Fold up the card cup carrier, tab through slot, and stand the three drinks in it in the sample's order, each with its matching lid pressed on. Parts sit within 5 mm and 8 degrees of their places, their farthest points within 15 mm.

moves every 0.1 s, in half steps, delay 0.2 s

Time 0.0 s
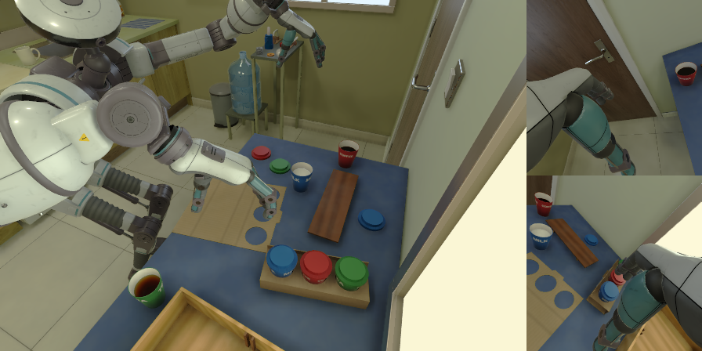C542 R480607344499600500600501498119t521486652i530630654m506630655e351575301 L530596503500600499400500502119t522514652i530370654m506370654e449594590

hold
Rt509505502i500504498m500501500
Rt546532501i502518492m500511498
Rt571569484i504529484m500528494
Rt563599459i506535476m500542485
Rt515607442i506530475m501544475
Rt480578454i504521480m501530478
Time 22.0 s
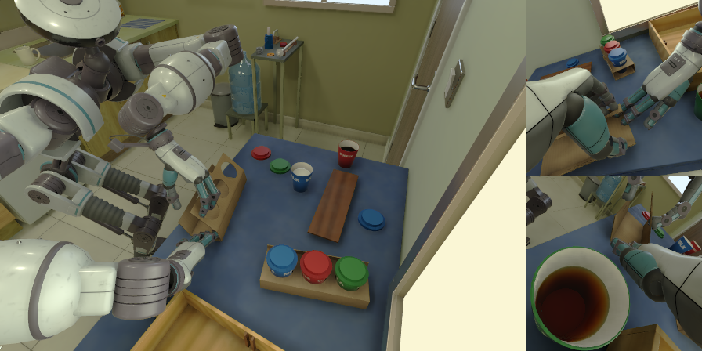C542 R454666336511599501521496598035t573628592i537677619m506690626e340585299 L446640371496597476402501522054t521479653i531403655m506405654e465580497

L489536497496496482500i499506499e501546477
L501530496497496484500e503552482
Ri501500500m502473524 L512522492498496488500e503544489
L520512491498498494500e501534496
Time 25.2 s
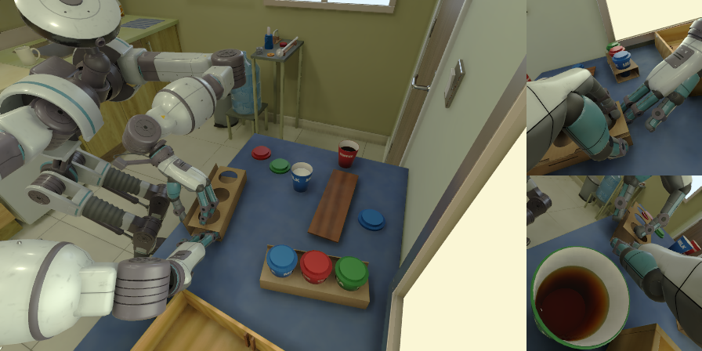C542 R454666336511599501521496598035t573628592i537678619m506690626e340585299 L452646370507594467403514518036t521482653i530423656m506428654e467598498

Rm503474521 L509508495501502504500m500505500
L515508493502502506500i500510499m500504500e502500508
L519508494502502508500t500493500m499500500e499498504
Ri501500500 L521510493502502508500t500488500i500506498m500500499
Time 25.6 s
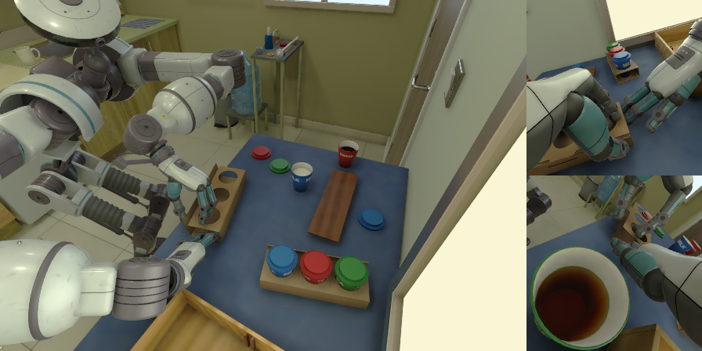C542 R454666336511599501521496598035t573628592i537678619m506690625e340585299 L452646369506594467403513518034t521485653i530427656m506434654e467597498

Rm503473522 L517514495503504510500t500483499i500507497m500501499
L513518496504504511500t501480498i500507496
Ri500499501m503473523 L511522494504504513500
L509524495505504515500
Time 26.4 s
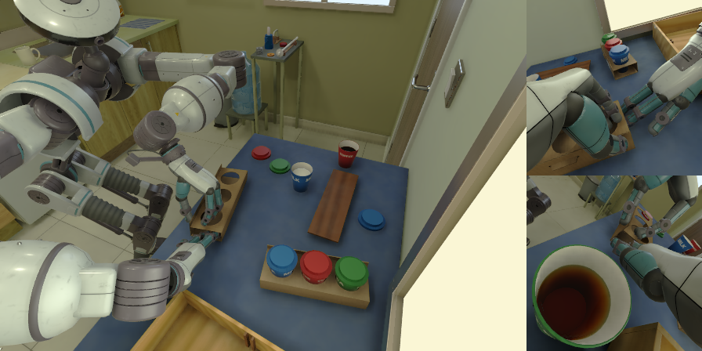C542 R454666336511599502521496598036t573628592i538678618m507690625e340584299 L455647369496595469402503521022t523476653i530431654m506436653e467599501

Rm502472524 L485514499501500497500i499508498m500502500
R497526497476500512500i500498502 L483514499501500497500t499495499i499507498m500501501e499494492
Rm502472524 L481512500501500497500
L479512500501500497500
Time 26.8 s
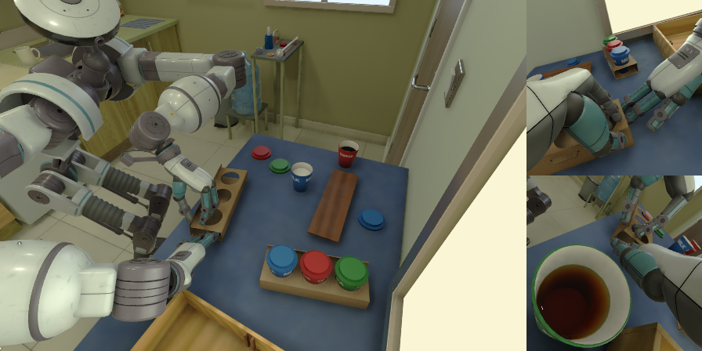C542 R454666336511599501521496598035t573628592i538678619m507690625e340584299 L453647370500595468402507520015t522469652i530428656m506438653e467598500

L481510500501500497500t500497500i500509498m500505499
Rm501472524 L485510499
L489512497500500500500
Lm501509497
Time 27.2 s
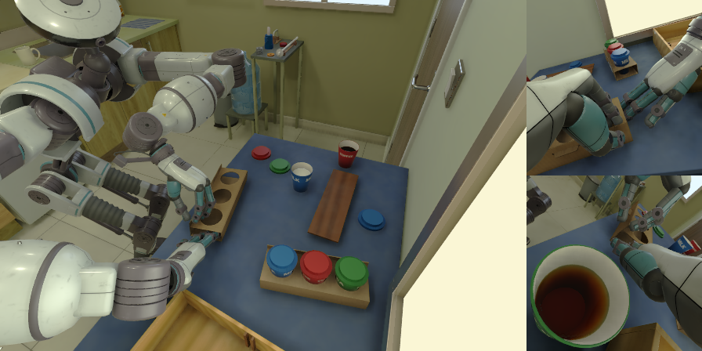C542 R454666336511599501521496598035t573628592i538677619m507690625e340585299 L450646370504595468402510519010t522466652i530439653m505432656e467597498

Rm501472524
hold
hold
Rm500472524
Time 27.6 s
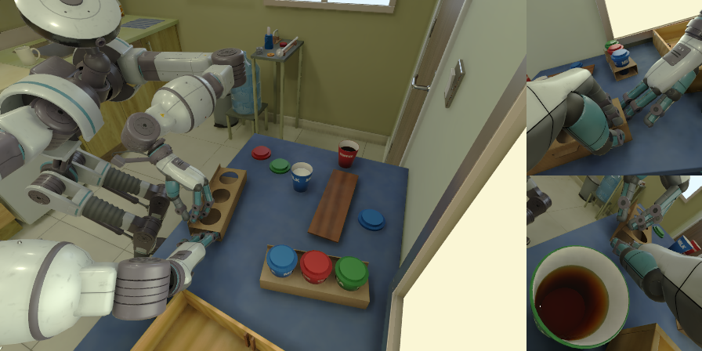C542 R454666336511599501521496598035t573628592i538677619m507690626e340585299 L450646371505595468403511519008t522465652i530440653m505433656e467597498

hold
hold
hold
L494514495
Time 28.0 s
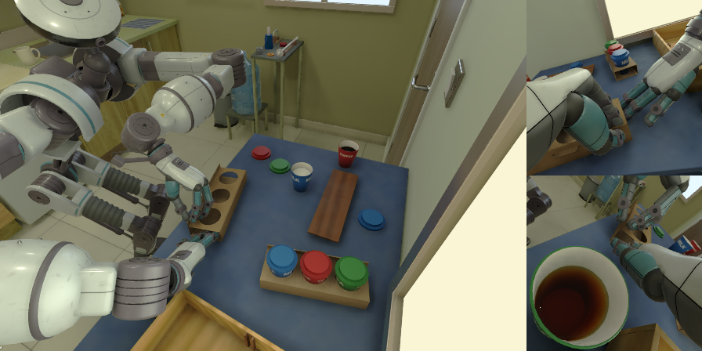C542 R454666336511599501521496598035t573628592i538677620m506689626e340585299 L449646371505595468403511519008t522465652i530441653m505433656e467597498

R499530496 L492514496
R501530496i500500501
R500530494m500472523
R500528494 L494516495
R501526496i500498502 L494516495501502504500
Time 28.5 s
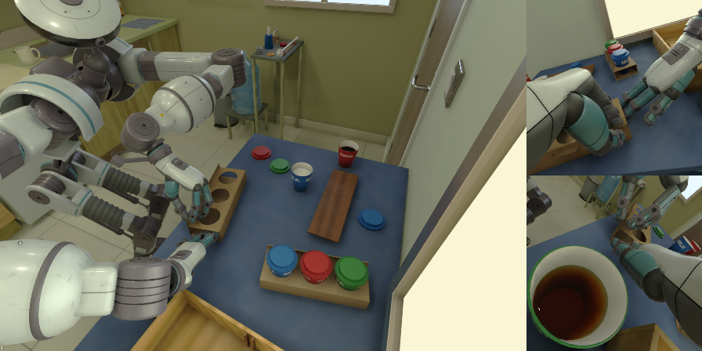C542 R455666336511599502520496598035t573628592i538677620m508689626e341585299 L449646371505595468403511519008t522465652i530441653m505433656e467597498

R501520496i499497503 L497516497501510504500
R499512496478502511500i499498502m498473522 L501516496501518504500
R499500498478500511500i499501499m497473522 L505514494499524504500e506508532
R497490499480500510500m497474521 L506514494499526503500e506508534
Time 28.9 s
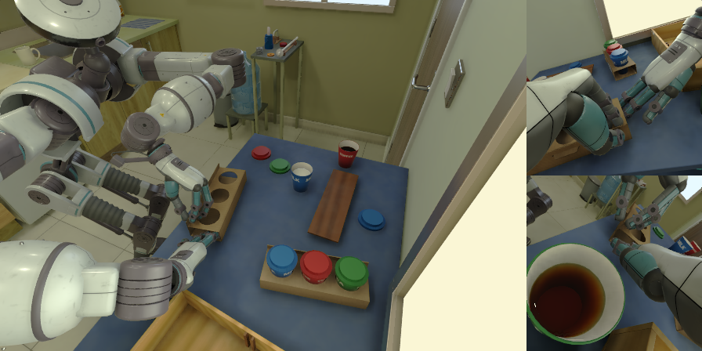C542 R455665336511599501520497598034t573628592i538676621m509688627e341586299 L449646371503595469403511524007t522465652i530441653m505434656e467597500

R495484497482500508500m497476520 L506512494499526503500m500504499e506508534
R493478492483500505500m498475519 L505512496499524503500t499497499m500501500
R491472480482498504500m500479516 L503510497m500500501
R489468466480498502500m502482514 Lt497496499m500499501
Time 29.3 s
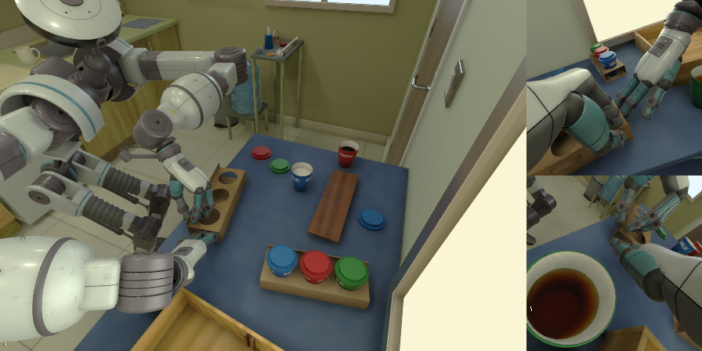C542 R455663335509600498518501598033t573628592i537677620m504685631e341585299 L450647370497595469409510540007t524467653i530441653m506439653e468597507

R489456451479496500500 L504514501t497496499m500502499
R490442449480496498500m504488509 Lt498493499i500502500m500505498
R491440452483496499500m502511491 Lt499492499i500503500
R494442460487496500500m501517486 Lt499491499
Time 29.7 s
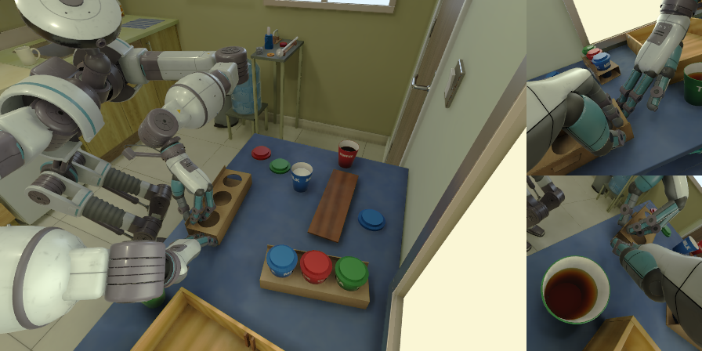C542 R453655327510599487515511598024t573628592i537677620m505668645e338580300 L450647370495595468411510544007t524467652i530442652m505438654e469598507

R498462475m500516486 Lt499490498i500503499m501505498
Rt499500501m500510490 Lt499489498m501506498
R501502497t499500500 Li499503499
Lt499488497m501507497
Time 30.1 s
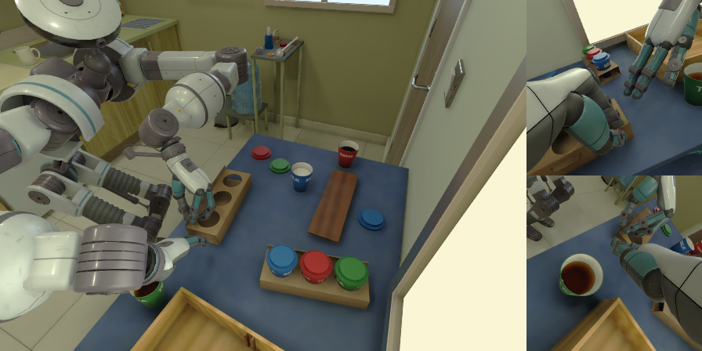C542 R451645320511597481513518598033t573628592i537677620m507686630e336578300 L450647370495595468411510544004t524466653i530445652m505438655e469598508

hold
Lt499486497i500502499m501508496
R502504499t501500500
Lt499484496i500503499m501509496
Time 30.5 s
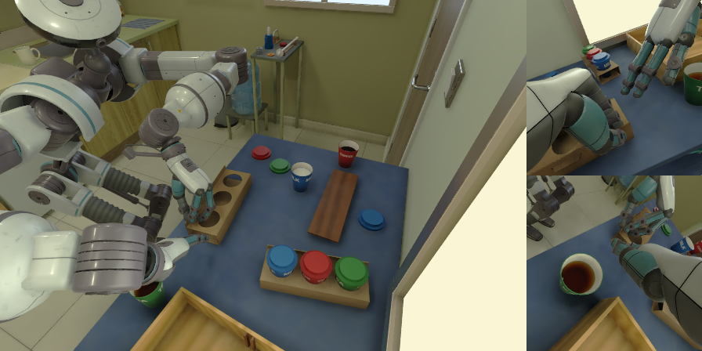C542 R451645320511597480513518597035t572628592i537677620m507689626e336578300 L450647370495595468411510544003t524466653i529447651m506438655e469598508

R502504499
Lt500482495i500503498
R502502499
Lt500481495i500505498m501510495
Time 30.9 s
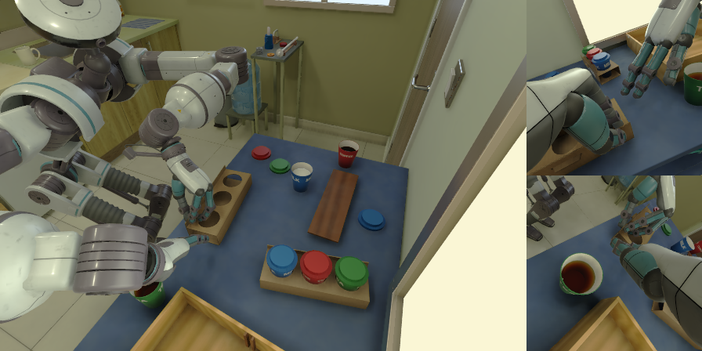C542 R451646320511597480513518597035t573628592i537677620m507689626e336578300 L450647370495595468411510544003t524466653i529447651m506438655e469598508

R502490499500506500500 Lt499490498i500503499m500505497
R501468497502514499500 Lt500501500i500501500m500501500
R501444496503522497500 Li500499500m500499500
R501430496503530497500
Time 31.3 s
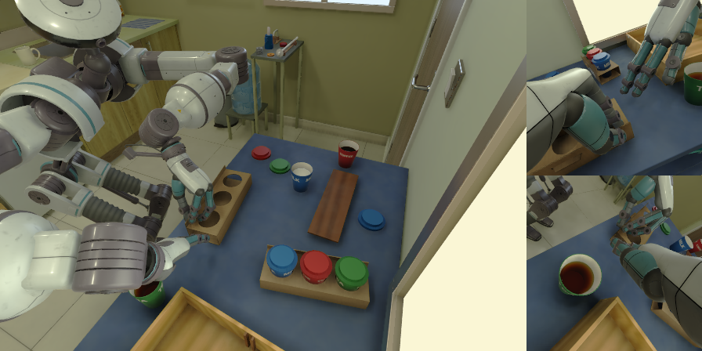C542 R452643320510597480518518597035t573628592i537677620m507689626e335577301 L451647370495595468411510544004t525466653i530447651m506438655e469598508

R501428496504534499500 Lt499500500i500496502m500499500
R503436495506536498500 Lt499500500i500496501m500498500
R502454493505536496500 L500504500t499504500i500490502m500494500
R500472494505536496500 L500500500t498507500i501478503m500484501
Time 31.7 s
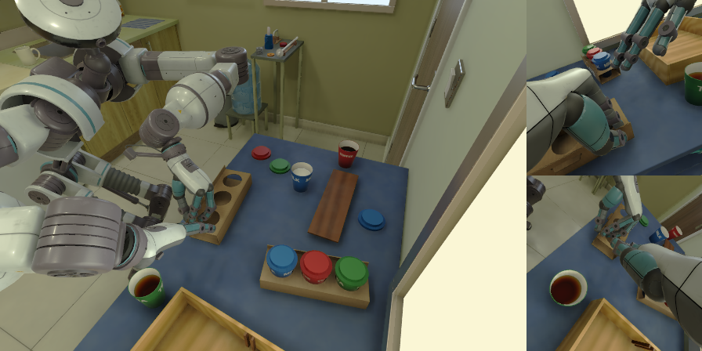C542 R452629319507598481540515590035t573628592i537677620m507689626e330571303 L451647370495595468410510544006t525468653i529447651m506436655e469598508

R500486494505536496500 L500488500502502499500t497510500i501466500m500483500
R501492496505538496500 L502468499t497509500i500459499m500483499
R501496496505538496500 L507448502t498509500i499474500m500487499e497464505
R500496494505536496500 L515436508502502499500t499509500i500489502m500488500e497454511
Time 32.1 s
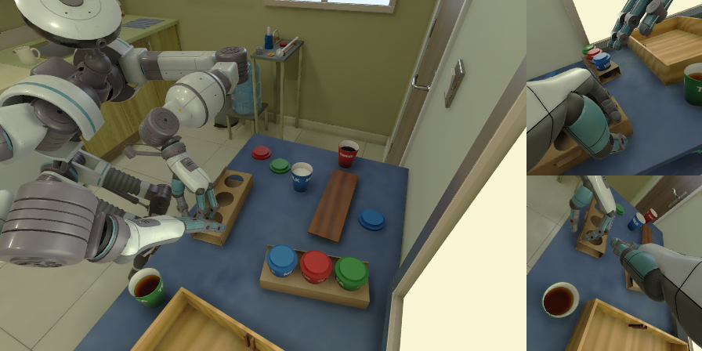C542 R452625318504598483563511577035t573628592i537677620m507689626e325564306 L451644370495595469411509544040t522478653i530415652m506418655e468597508

R498496494505536496500 L533436517504504499500t500510500i500497502m500489500
R501496496503536497500 L553450527508506499500t500511500i500496502m500489500
R503494495503536497500 L575466537511508501500t500511500i500493501m500489500
R503496495505536496500 L587482544511508501500t500512500i500490500m500489500e502484554
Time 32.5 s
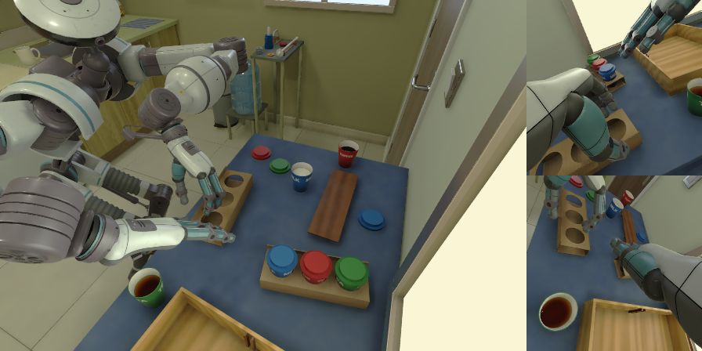C542 R451624317501599486581508557035t573628592i537677620m507689626e320556310 L457632373495596472412509547066t521489653i530402654m506404655e468589512

R500496494505536496500 L595496548512510498500t500510500i500491500m500490500e502492552
R499496496505536496500 L595500550512510498500t500505500e501496548
R501494496503536497500 L595500548512510498500t500501500e499494544
R501496496503536497500 L597502549512510498500t500498500e499494536
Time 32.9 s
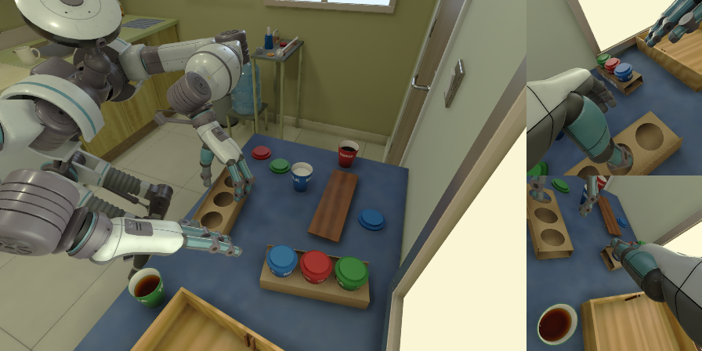C542 R452623316499599489594505534035t573628592i537677620m507689626e318547315 L476630383493598481416505553090t521502653i530391655m506391655e469587523

R501496496505536496500 L597502549512510498500t500497500e499498530
R500494494505536496500 L597500549512510498500t500497500e498498528
R500496494503536497500 L595502548512510498500t500497500e498498521
R500496494503538497500e518428551 L595502550514510498500t500497500
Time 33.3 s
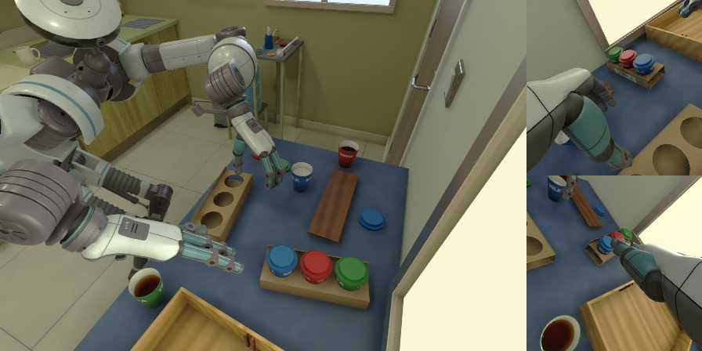C542 R452622315498600493600502508035t573628592i537677620m507689626e318534322 L496631393493599490420500560088t521499653i530391655m506390655e468586530

R499496496505538496500e516442543 L593500548514510498500t500497500
R499496496505536496500e514454538 L590502547512510498500t500497500
R500496494503534497500e515460533 L582500539510508497500t500497500
R501496496503534497500e518464530 L570502535510506497500
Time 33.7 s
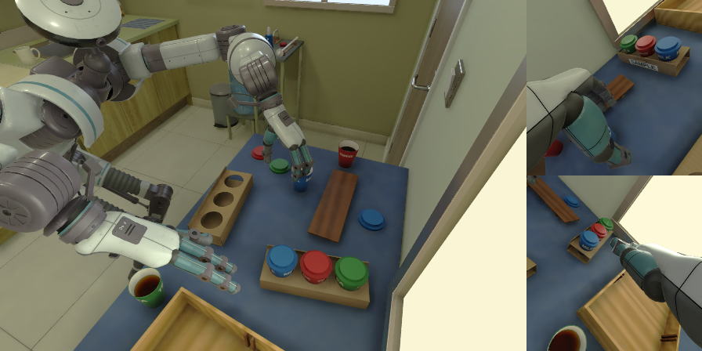C542 R452621314499600497598501481035t573628592i537677620m507689626e322522331 L515631404493600500425495566085t521496653i530391655m506390655e468586532

R501496496503532497500e514472523 L548500525508504498500
R499496496503528497500e506486513
R499498498502518499500e501498502 L503500501
R499498498502508499500
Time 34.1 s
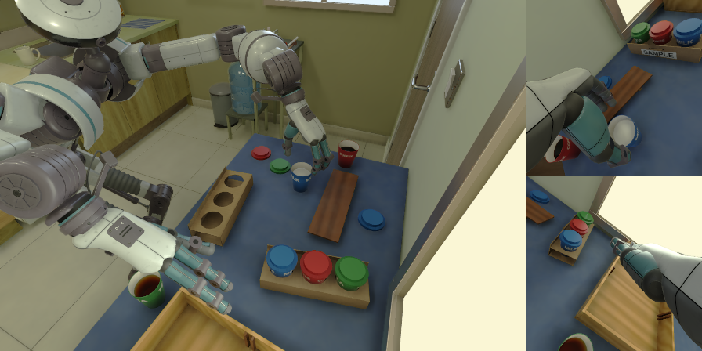C542 R452620313500600499591500459035t573628592i537677620m507689626e325516336 L526631410494600505427492568083t522494653i530391655m506390655e468586531

hold
L500502500
hold
hold
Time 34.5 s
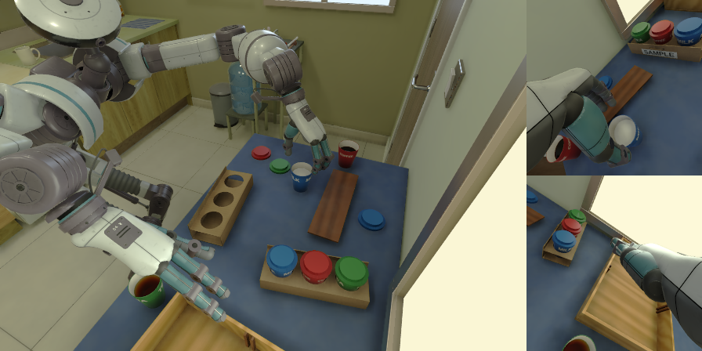C542 R452620313500600500590500456035t573628592i537677620m507689626e324517336 L526631410495600505427493568083t522494653i530391655m506390655e468586531

hold
R498500501 L497500499
R498498501
hold
hold
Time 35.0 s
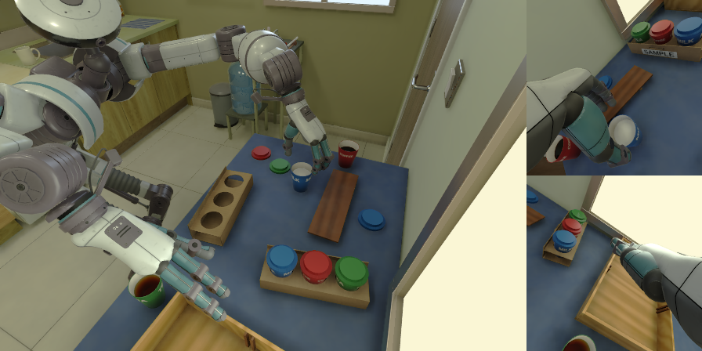C542 R451620313500600500590500456035t573628592i537677620m507689626e324517336 L525631410495600505427493568083t522494653i530391655m506390655e468586531

hold
L503516503t500498500i500501500m500502500
L504532505t500495500i500504500m500505500
L504542505t500495500
L505538503t500496500i500504500m500504500
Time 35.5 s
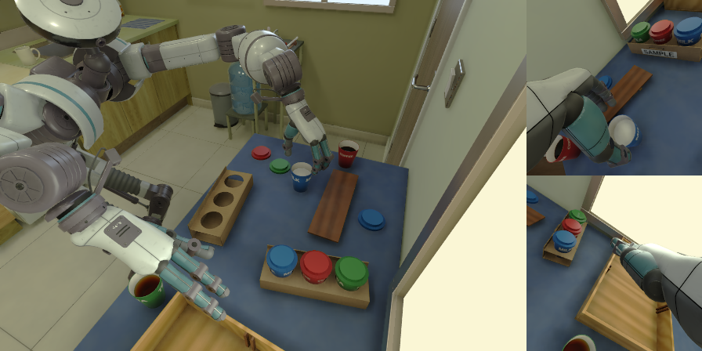C542 R451620313500600500590500456035t573628592i537677620m507689626e324517336 L525633410495600505427493568082t522493653i530391655m506391655e468588532

L503534501498502501500t500497500i500501500m500501500
L500528500t500490500i500505500m500503500
L500516500t499500500i501500500m500501500
Lt500501500i500501500
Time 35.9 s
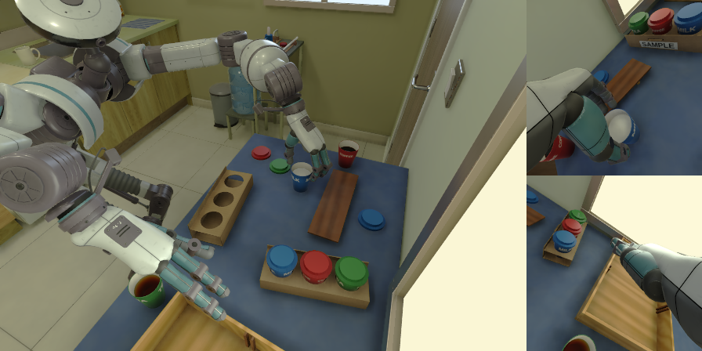C542 R452620313500600500590500456035t573628592i537677620m507689626e324517336 L526641410495600505427493568072t522488653i530395655m506396655e469592533

Lt500504500i500499500
hold
Lt500498500i500501500m500502500
Lt500495500i500505500m500505500
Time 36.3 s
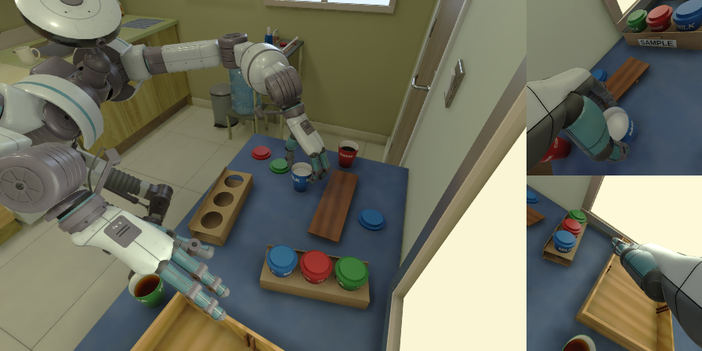C542 R451620313500600500590500456035t573628592i537677620m507689626e324517336 L526642410495600505427493568070t521487653i530396655m506397655e469593533

Lm500505500
Lt500495500i500505500m500505500
Lt500501500i500505500m500505500
Lt500499500i500501500m500501500
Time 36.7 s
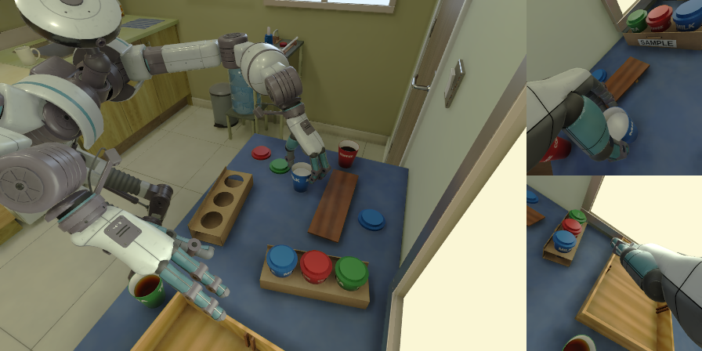C542 R452620313500600500590500456035t573628592i537677620m507689626e324517336 L526642410495600505427493568063t522484653i530401655m506401655e469593533

Lt500495500i500502500
Lt500490499i500503499m500501499
Li500505499
Lt500491499i500508499m500505499
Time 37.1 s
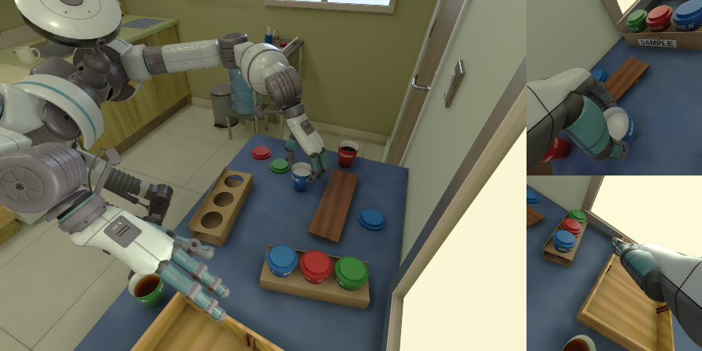C542 R451620313500600500590500456035t573628592i537677620m507689626e324517336 L526642410495600505427493568059t522483653i530403655m506403655e469593533

hold
Lt501492499
Lt501491499
L500496500
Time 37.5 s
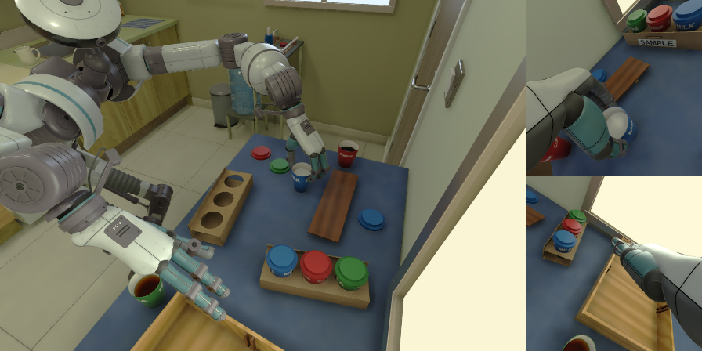C542 R452620313500600500590500456035t573628592i537677620m507689626e324517336 L526642410495600505427493568056t521481653i530404654m506405654e469593533

L500488500
L500474500
L497452499e498468494
L493430498e496458495
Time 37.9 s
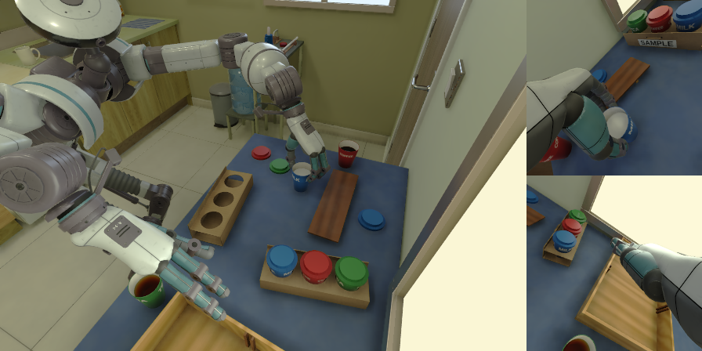C542 R452620313500600500590500456035t573628592i537677620m507689626e324517336 L526641410495600504427493568055t522480653i530405654m506405654e469592533

L482416491e495452491
L469416482500498500500e494452487
L450424470e495452477
L435440460e494458475
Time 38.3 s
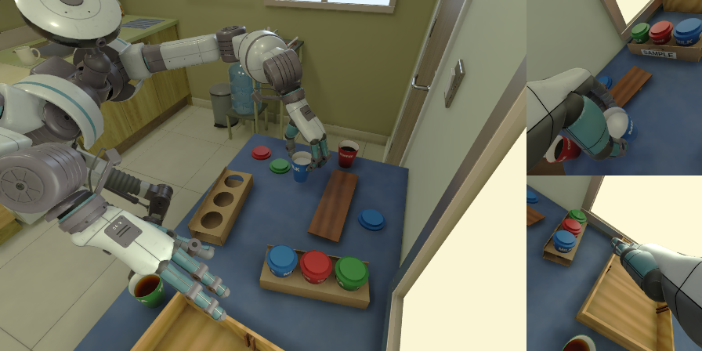C542 R452620313500600500590500456035t573628592i537677620m507689626e324517336 L524627409495600504427493568055t522480653i530405654m506405654e468583531

L419460450e495466470
L412474446e495472466
L407488444e495474464
R500500500 L406494442500498500500
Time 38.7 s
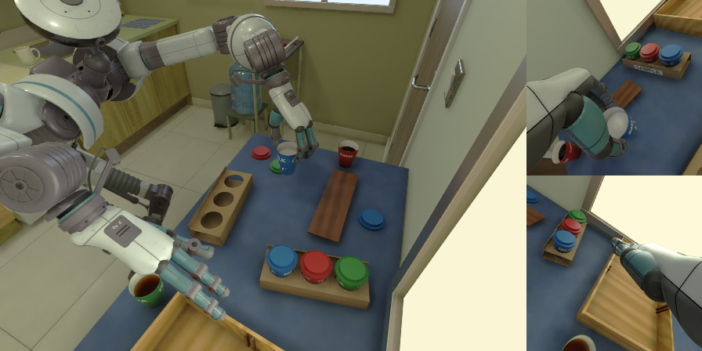C542 R451620313500600500590500456035t573628592i537677620m507689626e324517336 L510615400495600504427493568054t522480653i530405654m506405654e467575526

L406498442
L404500442
L404500442e492482448
L404502442e489478447
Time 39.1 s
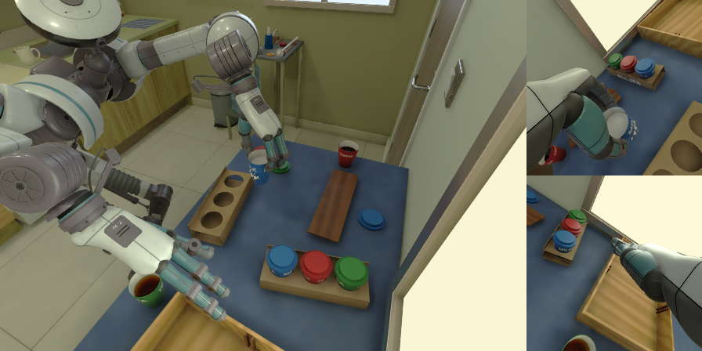C542 R451620313500600500590500456035t573628592i537677620m507689626e324517336 L490614388495600504426493567054t522480653i530405654m506405654e466572517

L407508444e483460445
L414514447501498502500e477450448
L430528457e484472455
L446540469e493498464
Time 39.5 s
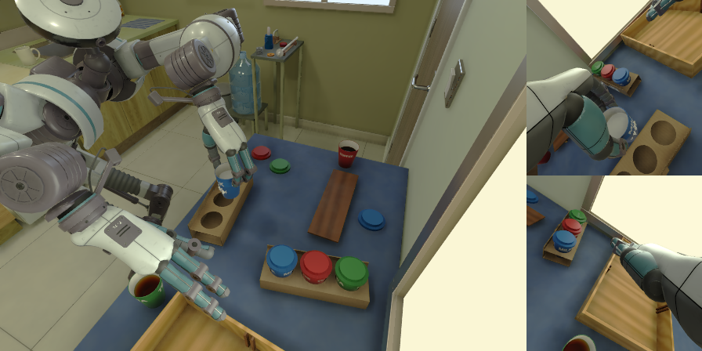C542 R452620313500600500590500456035t573628592i537677620m507689626e324516336 L471615376495600504426493567054t522480653i530405654m506405654e462564506

L469548481
L484542490
L492526496
L497508499
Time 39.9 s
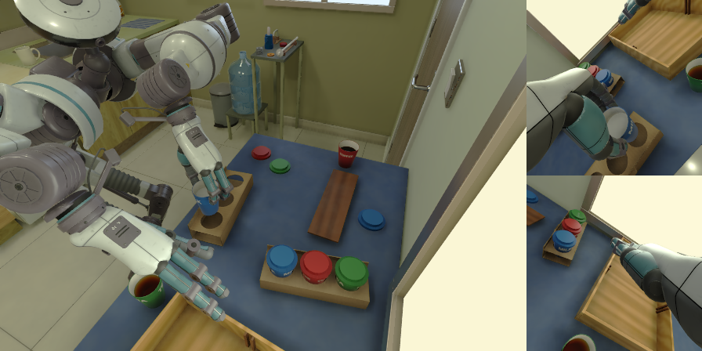C542 R451620313500600500590500456035t573628592i537677620m507689626e324517336 L461624370494600505425492566054t522480653i530405654m506405654e462565500

hold
hold
hold
hold
